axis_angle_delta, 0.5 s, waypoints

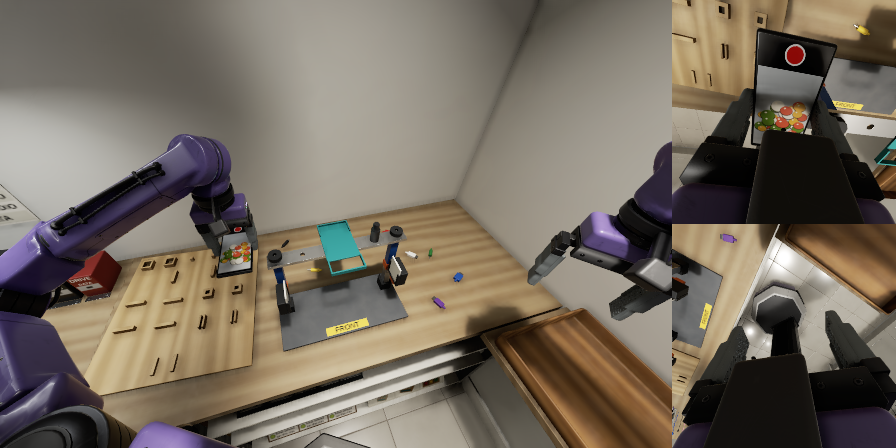R 406 -288 357, 0 0 -100, -34 -94 0, 94. L 429 322 275, 0 0 -100, 44 -90 0, 70. Base. Camera 130 20 682, 71 17 -69, 23 -97 0

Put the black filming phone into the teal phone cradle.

right position: 0.0 0.0 0.0; rotation: 0.92 0.38 0.05 0.1
left position: 6.0 -16.2 0.8; rotation: -0.09 -0.05 0.99 1.3; gripper: 6.0
base: 0.0 0.0 0.0
